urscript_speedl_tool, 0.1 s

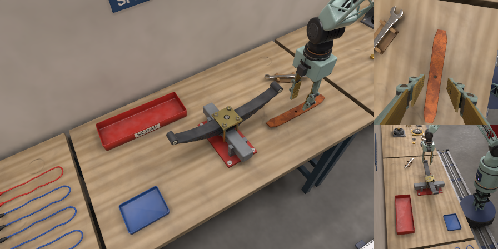R 405 870 768, 1 100 0, 47 -1 -88, 62. Base. Camera 960, -7 79 61, 100 9 0

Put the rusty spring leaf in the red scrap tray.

speedl(in_tool([0.000, -0.004, 0.145, 0.00, 0.00, 0.00]), a=5)
rq_move(166)
set_base([0.000, 0.000, 0.00])
